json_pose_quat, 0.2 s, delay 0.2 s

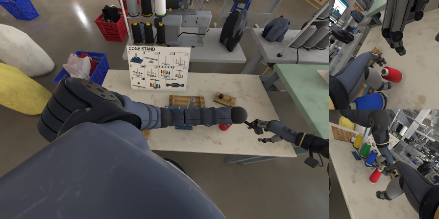R 549 -148 159, -9 35 -93, 20 93 32, 60, tips 15 9 125, 24 84 125, 7 84 125, -10 40 66, -21 39 59. L 562 -28 102, -1 0 -100, -100 1 1, 60, tips 15 -9 124, 24 -84 126, 6 -84 126, -10 -40 66, -22 -39 59. Base. Head 44 60. Camera 98 46 724, 36 35 -87, 70 -72 0
{"right": {"position": [0.549, -0.148, 0.159], "rotation": [0.061, -0.090, -0.979, -0.171], "gripper": 0.060, "thumb": [0.015, 0.009, 0.125], "index": [0.024, 0.084, 0.125], "middle": [0.007, 0.084, 0.125], "ring": [-0.010, 0.040, 0.066], "little": [-0.021, 0.039, 0.059]}, "left": {"position": [0.562, -0.028, 0.102], "rotation": [0.003, 0.705, -0.709, -0.003], "gripper": 0.060, "thumb": [0.015, -0.009, 0.124], "index": [0.024, -0.084, 0.126], "middle": [0.006, -0.084, 0.126], "ring": [-0.010, -0.040, 0.066], "little": [-0.022, -0.039, 0.059]}, "base": [0.000, 0.000, 0.000], "head": [0.769, 1.048]}

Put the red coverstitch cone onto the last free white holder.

{"right": {"thumb": [0.015, 0.010, 0.125], "middle": [0.007, 0.085, 0.125]}, "left": {"position": [0.562, -0.029, 0.092], "rotation": [0.002, 0.704, -0.710, -0.003], "gripper": 0.061, "middle": [0.006, -0.085, 0.126], "little": [-0.022, -0.039, 0.060]}, "head": [0.767, 1.047]}
